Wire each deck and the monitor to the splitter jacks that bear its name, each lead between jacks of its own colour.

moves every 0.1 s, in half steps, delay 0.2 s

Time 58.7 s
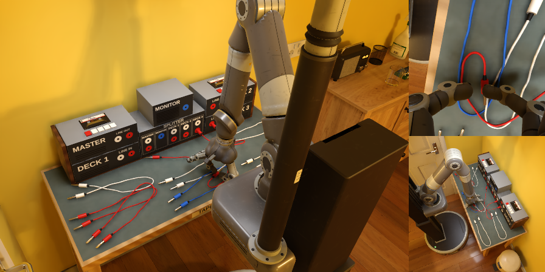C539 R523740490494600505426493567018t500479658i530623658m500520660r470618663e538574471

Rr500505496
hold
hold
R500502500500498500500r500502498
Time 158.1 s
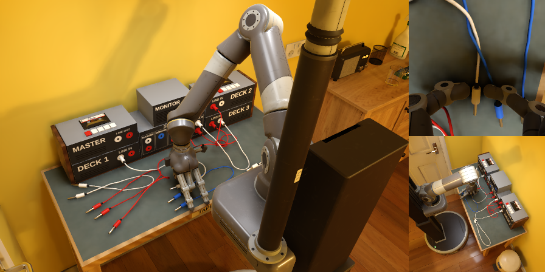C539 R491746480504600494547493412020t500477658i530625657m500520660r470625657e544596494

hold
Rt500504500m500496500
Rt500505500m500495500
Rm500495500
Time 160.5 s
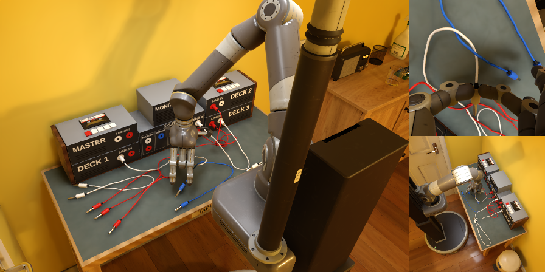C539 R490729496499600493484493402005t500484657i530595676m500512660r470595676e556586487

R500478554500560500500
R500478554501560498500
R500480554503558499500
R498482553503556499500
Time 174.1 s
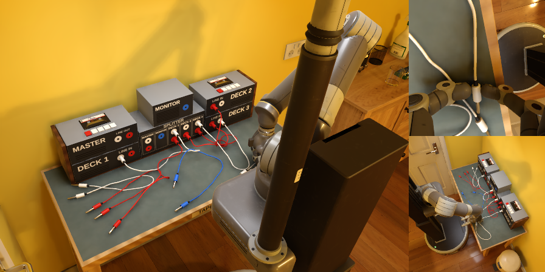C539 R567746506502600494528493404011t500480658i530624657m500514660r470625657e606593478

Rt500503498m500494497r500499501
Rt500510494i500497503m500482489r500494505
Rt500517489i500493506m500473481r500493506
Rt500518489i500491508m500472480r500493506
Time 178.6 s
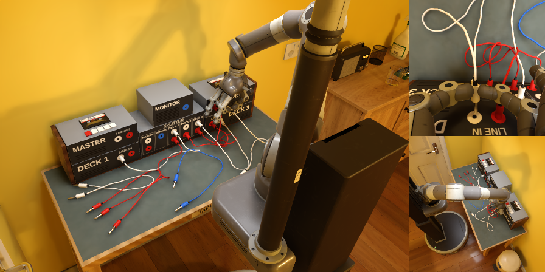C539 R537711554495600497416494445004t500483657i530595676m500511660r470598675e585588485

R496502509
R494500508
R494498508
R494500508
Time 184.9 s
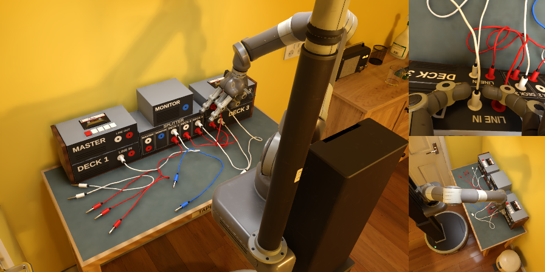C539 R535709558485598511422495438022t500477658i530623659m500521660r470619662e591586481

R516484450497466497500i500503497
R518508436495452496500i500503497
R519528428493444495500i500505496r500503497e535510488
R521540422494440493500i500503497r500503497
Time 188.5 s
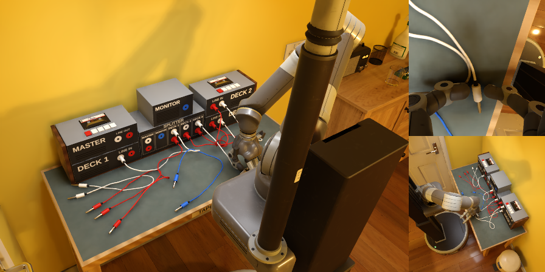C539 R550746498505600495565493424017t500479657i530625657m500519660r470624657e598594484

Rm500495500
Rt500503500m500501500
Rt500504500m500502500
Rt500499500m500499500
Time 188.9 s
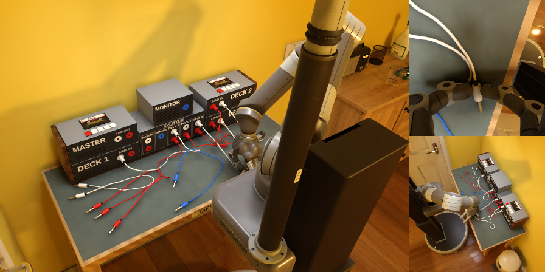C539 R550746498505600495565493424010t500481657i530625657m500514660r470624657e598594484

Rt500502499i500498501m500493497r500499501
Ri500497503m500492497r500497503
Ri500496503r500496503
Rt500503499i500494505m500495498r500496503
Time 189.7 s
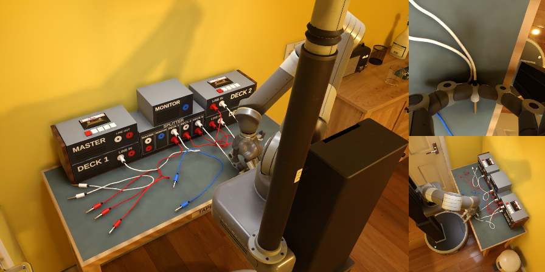C539 R550745498505600495565493424007t500481657i530618663m500512659r470619661e598593484

Rt500506497i500497502m500491495r500496503
Rt500507497i500497502m500490495
Rm500489494r500497502
Rt500508496i500498501m500488494
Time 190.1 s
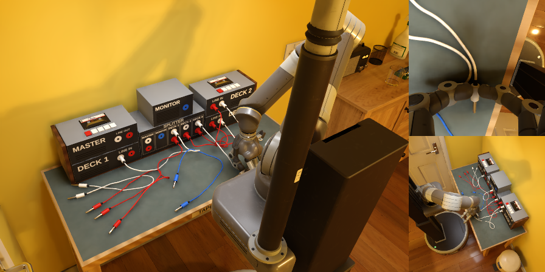C539 R550745498505600495565493424006t500482658i530613666m500512660r470613666e598593484

Ri500498501m500487493r500497501
hold
Rt500510495i500498501m500485492r500498501
hold
Rt500511494i500498502m500484490r500498502
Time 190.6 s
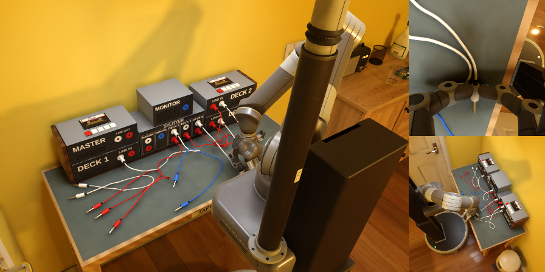C539 R550745498505600495565493424006t500482658i530610668m500512660r470610668e598593484

Ri500498502m500483490
Rt500512494i500497502m500482489r500497502
hold
R501496498t500513493i500498501m500480488r500498501
R501492498t500513492i500498501m500479487r500498501
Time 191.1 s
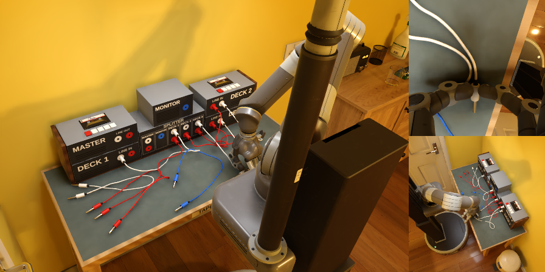C539 R550745498505600495565493424006t500483658i530608670m500512660r470608669e598593484

R500482500
R499472502500502500500t500514492i500498501m500478486r500497502
R493462506500510500500t500515491i500498501m500477485
R483458510499518502500
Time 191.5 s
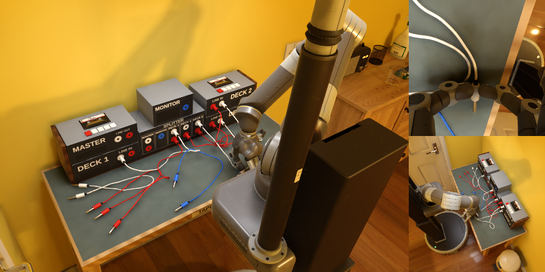C539 R550742498505600495565493424006t500483659i530605671m500512661r470605671e598590481

R469460518501530503500i500497502m500476484r500498501
R458466524502542501500t500516490m500475483r500497501e491490496
R449468529502550501500
R444468531502556501500t500517489i500497501m500474482r500498501
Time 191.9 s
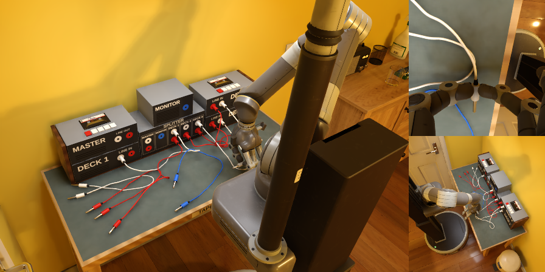C539 R545733501503600495550494413006t500483659i530603672m500512661r470603672e596586477

R441466532502560501500
R441466532502560501500i500497501m500473481r500498501
R441466532502558501500
R441466532502558501500t500518488i500498501m500472480r500497502
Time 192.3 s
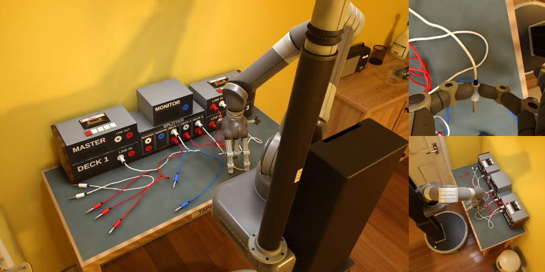C539 R533726508501600495508495400006t500483659i530599674m500512661r470600673e589583479

R441468534504558500500t500519487i500498501m500471479e465494507
R441472532504558500500
R441480532503560499500i500497501m500470478r500497501
R441488534503562499500
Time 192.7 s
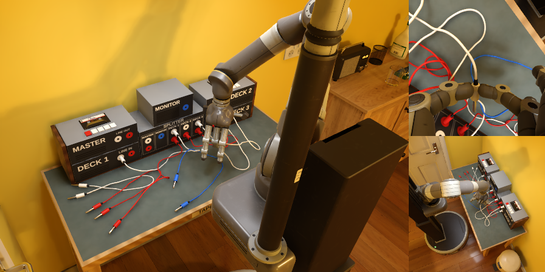C539 R520718515500600498463498407005t500483659i530598675m500512661r470598675e581582480

R438500535503560499500
R443512533503556499500
R456528528502540501500
R473540524502520501500
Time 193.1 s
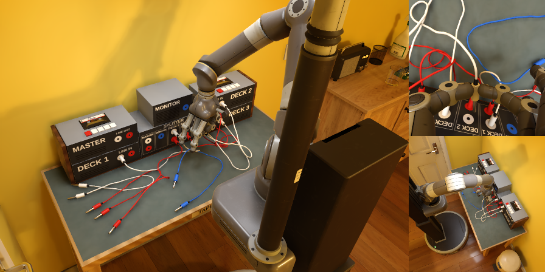C539 R506717523500600499425500434005t500483659i530595676m500512661r470595676e568584485

R486536518
R491524511500502500500
R496510505
hold
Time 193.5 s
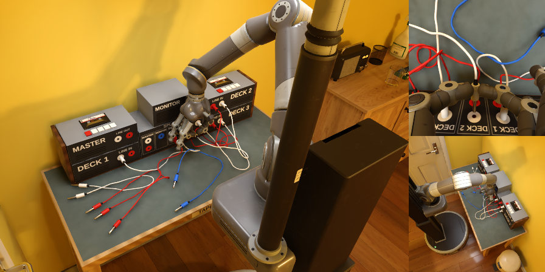C539 R501724528500600499416500446005t500483659i530595676m500512661r470595676e563590491

R502500501502498501500
hold
hold
hold
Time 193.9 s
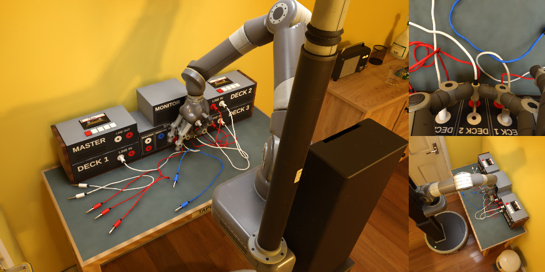C539 R500725528500600500416500446005t500483659i530595676m500512661r470595676e563590491

R498500504
R494498508498500499500
R494498510
R494498510
R494498508
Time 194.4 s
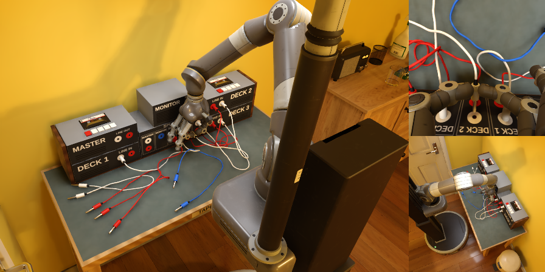C539 R500725529501600499416500445005t500483659i530595676m500512661r470595676e563591492

R496500509
R496500509506500502500
R494500508510500506500
R495498507513500510500e512488492
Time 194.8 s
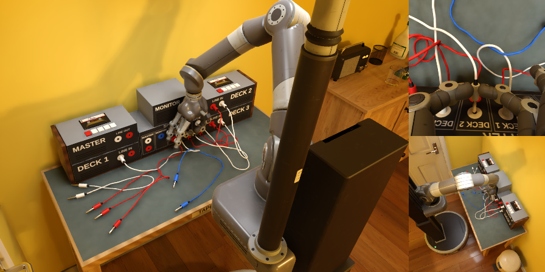C539 R499725532500600500416500445005t500483659i530595676m500512661r470595676e562591492

R496498509513500510500e513488490
R497498507508500506500e505492493
R495498507504498502500
R494498508502494501500
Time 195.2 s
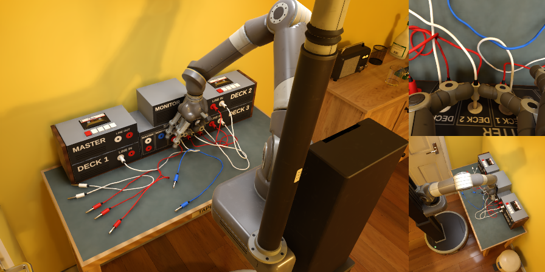C539 R497725533495600508416500445005t500483659i530595676m500512662r470595676e564590490

R494498508502490501500
hold
hold
hold
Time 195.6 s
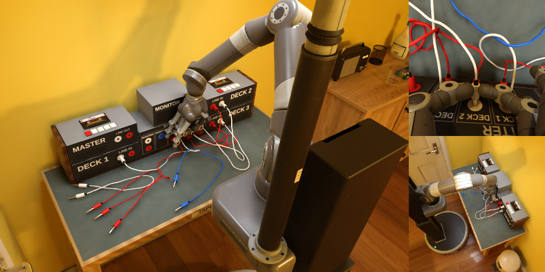C539 R497725535494599509419500441005t500483659i530595676m500512662r470595676e564590491

hold
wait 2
R497498501501498503500t500510494m500483490
R497496501t500500499m500499500
R499496502503498503500t500498500m500501500
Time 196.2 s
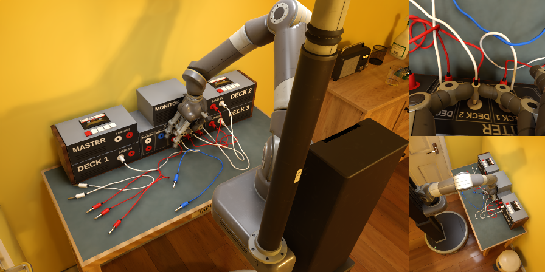C539 R496725535493599509419500441005t500483659i530595676m500512662r470595676e564590491

R499498502505496504500t500497500m500503500
R500500500505496504500t500496500m500504500
R501500498505496504500t500493500i500508496m500508500r500508496
R504500491t500496500i500519490m500506499r500516491
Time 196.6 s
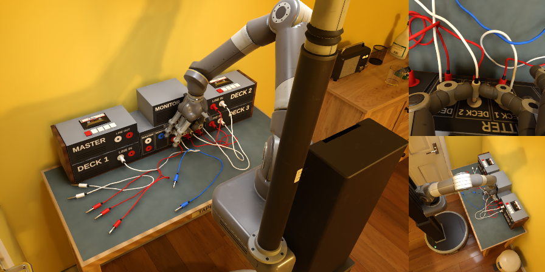C539 R496725535491599512420500439010t500481659i530595676m500514662r470595676e565589490

R509500484t500498499i500518490r500517491
R511500483t500501499i500519487r500516490
R512500481i500513491m500500499r500513490
Ri500509493r500511491
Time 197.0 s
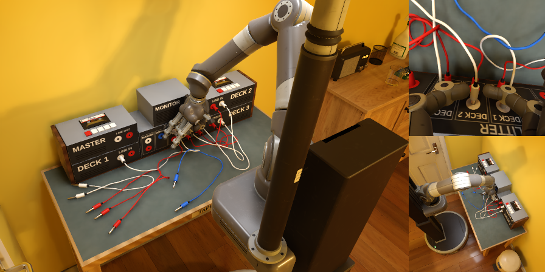C539 R498725532489599513421500438019t500477658i530614665m500520661r470612667e566587488

R503500497i500505496r500508493
Ri500502498
Ri500505496r500503498
Rt500504500i500504496m500496500
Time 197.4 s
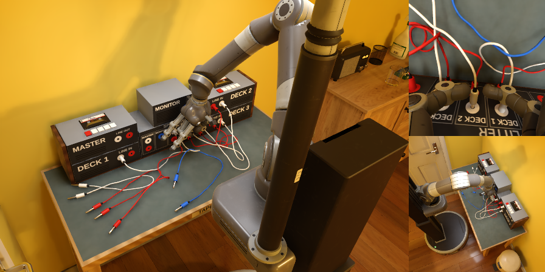C539 R499725531489599513421500438018t500478658i530620661m500519660r470623658e566586487

Rt500505500i500503497m500495500
Rm500495500
R497500501t500504500m500495500
Rt500503500m500495500
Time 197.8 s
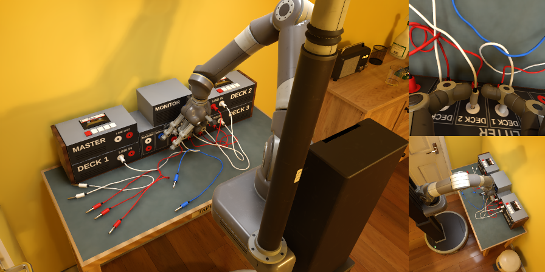C539 R499725531489599513421500438010t500482658i530624657m500515660r470625657e566586488

R500500500t500503500m500495500
Rt500504500m500495500
Rt500504500m500495500
Rt500504500m500497500
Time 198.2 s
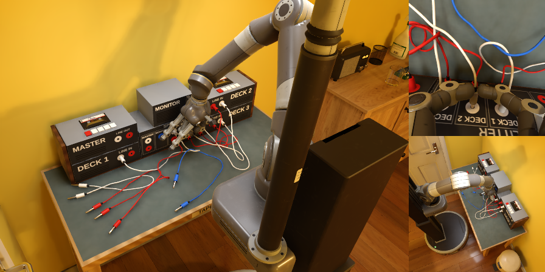C539 R499725531489599513421500438003t500485658i530624657m500510660r470625657e566586488

Rt500504500
R499500502t500500499m500498498
Rt500502498i500496503m500494497r500497502
Ri500493506r500495504
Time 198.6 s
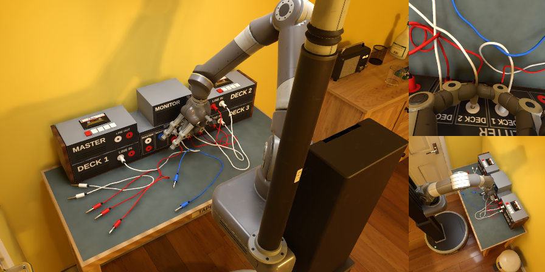C539 R499725531489599513421500438000t500488658i530624657m500508661r470625657e566586488

R497500501t500503498i500492506m500494497r500493506
R497500503i500492506m500494497r500492506
R495500507t500504498i500492506m500493496r500492506
R492500514i500492505r500492506
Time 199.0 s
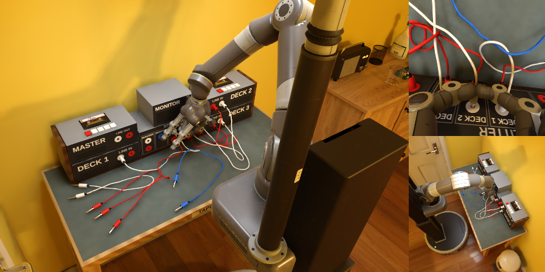C539 R498725532490599513421500439000t500488657i530616663m500507660r470618662e566587488

R488498519502500501500t500505498i500492505m500492496r500492505
R485498522i500492505r500492505
R480496527i500492505m500492496r500492505
R479498530t500504498i500492504r500492505
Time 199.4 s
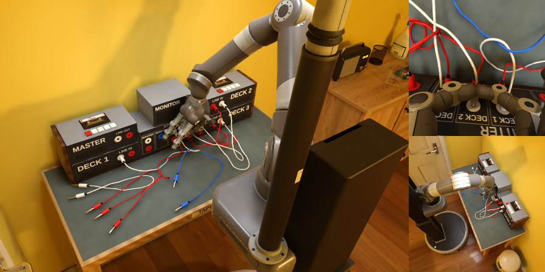C539 R498725533490599513421500439000t500488657i530607669m500506659r470608669e565588489

R486500523i500491504r500492505
Ri500493504r500493503
R490498513r500496502
R494498510r500497501
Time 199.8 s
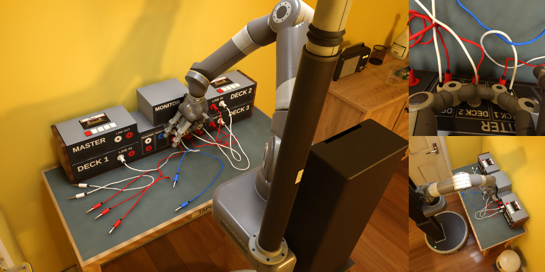C539 R496725535490599513421500439000t500488657i530597675m500506659r470599675e565589490

R496500505i500498501r500497501
R499500502
hold
hold
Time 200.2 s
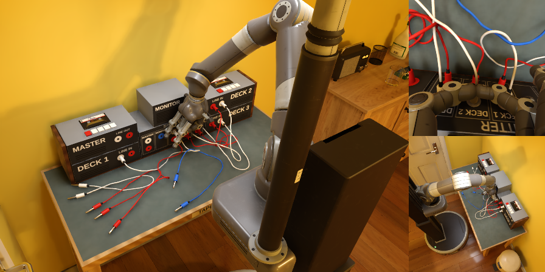C539 R496725535489599514421500439000t500488657i530595676m500506659r470595676e565588489

R500500500t500503498i500503498m500494496r500503499
Rt500496500i500515492m500504499r500514493
R503500499t500488501i500524485m500514500r500519489
R503498497t500485503i500521486m500518501r500521487
R505490493t500488501i500516489r500518487
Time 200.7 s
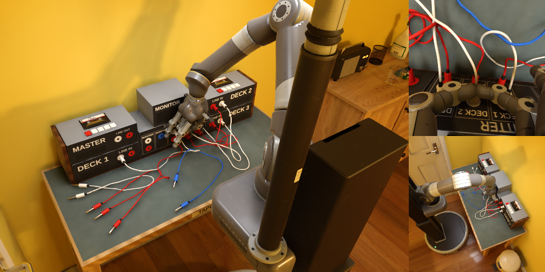C539 R496725535489598514421500439000t500487657i530602673m500508659r470602673e565588489

R505480489500498500500i500509493r500513490
R504472480498488499500i500506495
R502470473498478499500i500502498
R497482466496462498500i500503497e529500497
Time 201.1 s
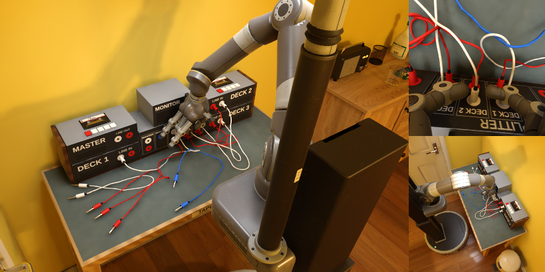C539 R497721533489598513422500437027t500474658i530623659m500524660r470622659e567585486

R489494459494448498500i500503497e529514510
R486500455495438496500i500505496e521518513
R482502449493430495500i500503497
R481504447493428495500
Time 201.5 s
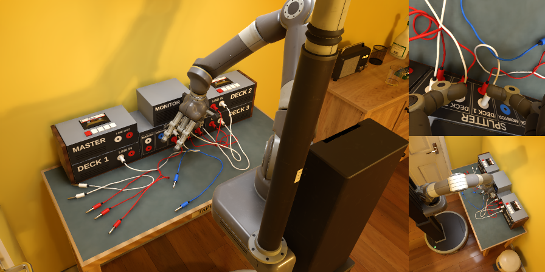C539 R496718524487599507447499415029t500473658i530620661m500525660r470624657e572586487

R483506447496428494500i500505496
R481508447497428492500i500505496
R481508447497428492500
R481510447499428493500
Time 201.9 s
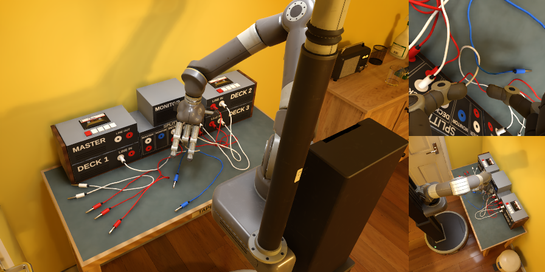C539 R492719512491600497500497400029t500473658i530620661m500525660r470624657e571590490

R483516447499428493500e472518516
R481524447500430494500
R480532449500432494500
R484534455502440494500
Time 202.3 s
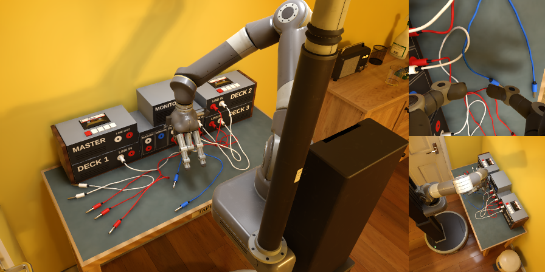C539 R488722501499600493553495416029t500473658i530625657m500525660r470624657e564593493

R488530461502450496500
R491522470501462498500
R493516480503474499500
R497510490501488498500
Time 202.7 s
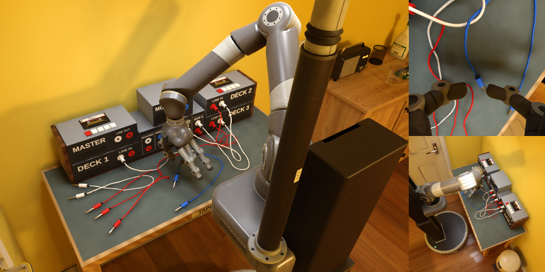C539 R485729491505600496584493446029t500473658i530625657m500525660r470624657e555596495

hold
R500500500500500500500
hold
Rm500499500
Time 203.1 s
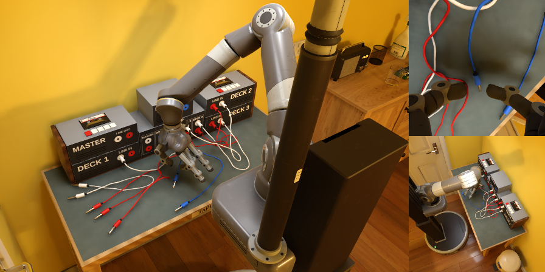C539 R484731489507600497588493453029t500473658i530625657m500525660r470624657e553596495

R501512498505496498500t500502499i500499501m500496498r500499501
R503524497510492496500t500503500i500500499m500497500r500501500e475508503
R502536494510488496500t500502499i500499500m500497499r500499501e464512503
R502542496510488496500t500502500i500501499m500500501r500500499e456512502
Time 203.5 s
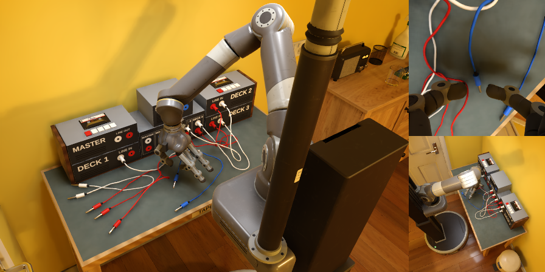C539 R484733489508600500589493455026t500473658i530624657m500523660r470624657e551597496

R501538498508494497500t500501499i500500501m500497499r500499501e464516505
R501532498505498498500t500501500i500501500m500501500r500502498e479520509
R502522501e489516506
R502514501r500503497e494508504
